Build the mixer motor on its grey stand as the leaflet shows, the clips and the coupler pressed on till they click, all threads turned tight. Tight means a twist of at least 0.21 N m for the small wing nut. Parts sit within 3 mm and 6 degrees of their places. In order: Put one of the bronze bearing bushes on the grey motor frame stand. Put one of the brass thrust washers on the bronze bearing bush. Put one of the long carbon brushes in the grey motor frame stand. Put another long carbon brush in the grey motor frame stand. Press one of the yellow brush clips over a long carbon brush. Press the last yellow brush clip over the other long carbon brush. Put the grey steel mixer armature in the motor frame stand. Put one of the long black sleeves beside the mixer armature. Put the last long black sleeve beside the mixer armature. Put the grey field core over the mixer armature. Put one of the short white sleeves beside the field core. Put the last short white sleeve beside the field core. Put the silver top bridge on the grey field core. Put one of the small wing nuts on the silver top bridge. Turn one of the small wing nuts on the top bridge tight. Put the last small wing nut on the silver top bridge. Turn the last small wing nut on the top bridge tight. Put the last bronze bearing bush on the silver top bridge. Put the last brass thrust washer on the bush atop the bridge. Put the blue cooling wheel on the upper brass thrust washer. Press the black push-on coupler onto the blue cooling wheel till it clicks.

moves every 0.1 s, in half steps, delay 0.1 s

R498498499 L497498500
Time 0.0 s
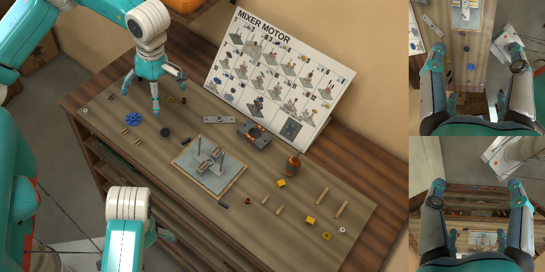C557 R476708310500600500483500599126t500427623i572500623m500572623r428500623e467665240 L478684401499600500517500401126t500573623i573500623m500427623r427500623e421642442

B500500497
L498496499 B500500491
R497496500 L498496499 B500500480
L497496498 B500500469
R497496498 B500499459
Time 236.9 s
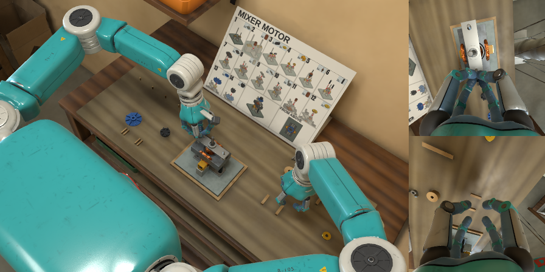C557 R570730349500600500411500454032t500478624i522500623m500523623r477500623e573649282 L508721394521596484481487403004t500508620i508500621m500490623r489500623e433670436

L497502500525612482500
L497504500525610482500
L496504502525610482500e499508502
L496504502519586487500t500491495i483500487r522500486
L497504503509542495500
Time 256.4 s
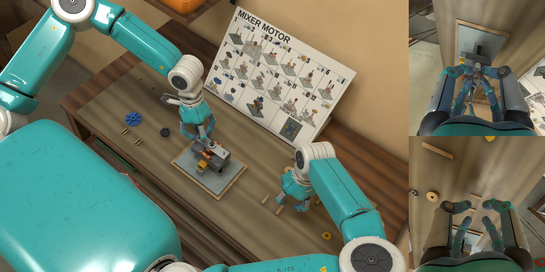C557 R569730349500600500411500454032t500478624i522500623m500523623r477500623e573649282 L508722394520597483472522593023t500519623i518500623m500482623r481500623e434644426

L500500500524610481500t500499500
L500500500525614479500i496500500m500506499r506500499
L498500499525614479500t500502500i496500501m500507500r506500500
L498500499524614481500i501500501r506500500
L499500502524614481500m500508499r501500499e501522508
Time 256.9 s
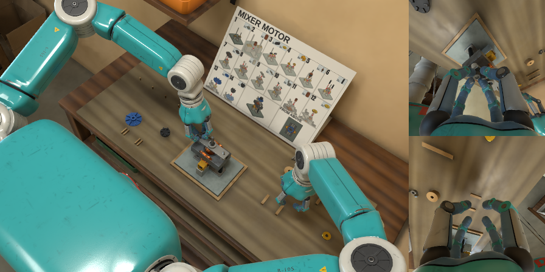C557 R569730349500600500411500454032t500478624i522500623m500523623r477500623e573649282 L508722394520597484567499574018t500517624i512500623m500485625r488500624e434652430

L499502502524614481500m500509499
L499502502525612479500t500496498i494500498m500510495r508500496
L501502506525614479500t500489495i485500493m500519489r517500492
L502504510525614479500t500483491i475500485m500528481r523500486
L503502503525614479500t500483491i476500485m500529481r524500485
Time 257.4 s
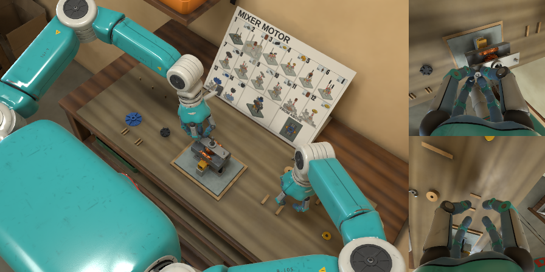C557 R569730349501600500411500454032t500478624i522500623m500523623r477500623e573649282 L508722394519597483595477477014t500515622i512500623m500487625r490500623e433658433

L503502500525612479500t500487493m500522486r525500484
L504500498525612479500m500518489e503516503
L503500497525614479500m500517489r526500483
L501500496525616479500
L501500496524614481500
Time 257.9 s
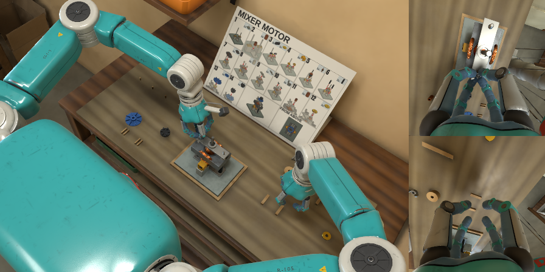C557 R569730349500600500411500454032t500478624i522500623m500523623r477500623e573649282 L508722394520597484523479405008t500513622i510500623m500492622r490500623e433663434

L498502496524614481500
L498502496524614481500e500514503
L497502497524614481500i479501485m499518489r526501482
L497504497525614479500t500489494i479501486m499518489r527501482
L496504499522606479500i479501486m498519488r527501482
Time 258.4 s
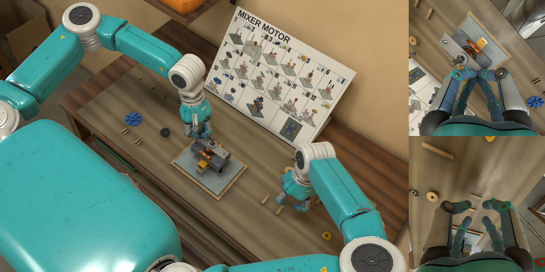C557 R570730349500600500411500454032t500478624i522500623m500523623r477500623e573649282 L509722394519597484427503432007t500512621i509500622m500491623r490500623e434667435

L497504500513568487500i480501486m498519488r527501481
Li482501488m498518489r527501482
Li482501487m498517489r527501481
Lt499491495i482501487m497517489r527501481
L500498500500500500500t499491495i482501487m497517489r527501481
Lt499491495i481501487m497517490r527501481
Lt499491495i481501487m497516490r527501481
